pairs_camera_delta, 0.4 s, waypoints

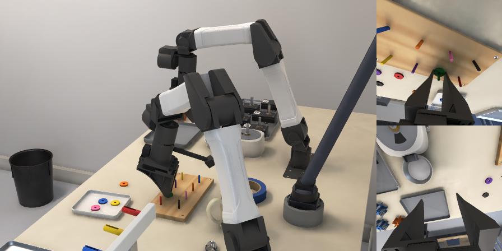R 32 -32 1666, -4 93 37, -38 33 -86, 75. L -53 178 1391, -22 89 41, -20 37 -91, 24. Camera 712, -1 -93 -37

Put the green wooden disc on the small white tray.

R: position x=+0 y=+0 z=+0 | L: position x=-5 y=-35 z=-16 rotation rx=-0.7 ry=+0.3 rz=-0.2 grip=-4
